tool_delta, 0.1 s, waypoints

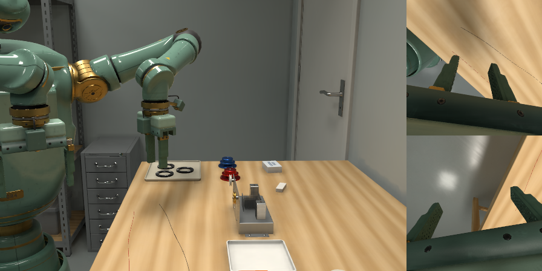R -318 266 734, 0 100 0, 86 0 51, 110. L -118 292 985, 0 100 0, 60 1 -80, 48. Camera 1232, 0 23 97, 100 0 0

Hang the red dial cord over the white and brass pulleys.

R500500500 L478496520499500549489
